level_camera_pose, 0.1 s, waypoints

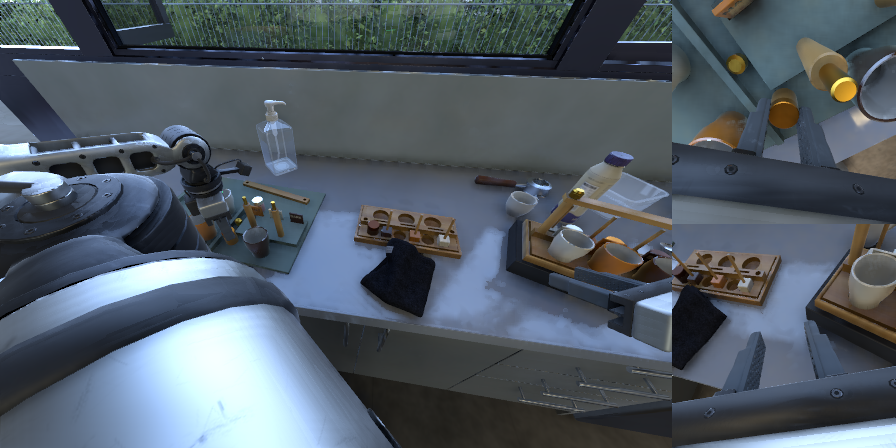R 377 314 191, -19 58 80, 97 0 23, 41. L -259 388 368, 0 100 1, 51 1 -86, 28. Base. Head 48 45. Camera 437, 0 71 71, 100 0 0
R594578298481558580597500523041 L435597342500600501551501414028 B500500500 E500500

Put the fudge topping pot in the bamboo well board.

R594578298481557580597500523041 L435590342501600500551500414016 E498499
